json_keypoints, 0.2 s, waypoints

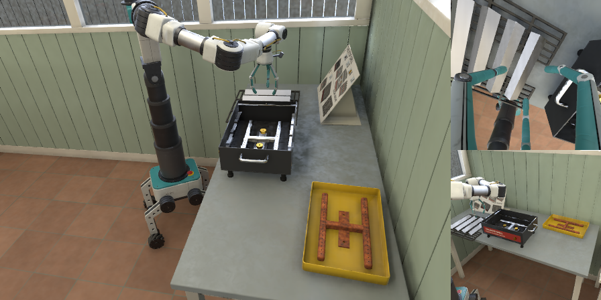R 527 -225 156, -1 0 -100, -57 -82 0, 92, tips 0 -53 200, 45 26 199, -45 26 199. Base. Camera -67 -1710 908, 19 80 -57, 95 -29 -9
{"arm": {"points": [527.7, -225.6, 276.1, 558.6, -179.0, 156.1, 495.4, -271.2, 156.0], "thumb": [0.0, -52.5, 199.8], "index": [45.4, 25.8, 199.4], "middle": [-45.2, 26.1, 199.2]}, "base": [0.0, 0.0, 0.000]}

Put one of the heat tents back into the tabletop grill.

{"arm": {"points": [527.1, -231.6, 200.1, 554.8, -182.5, 80.2, 499.7, -280.3, 80.0], "thumb": [0.0, -52.7, 199.8], "index": [45.7, 25.9, 199.5], "middle": [-45.8, 25.9, 199.2]}, "base": [0.2, 0.6, 0.000]}
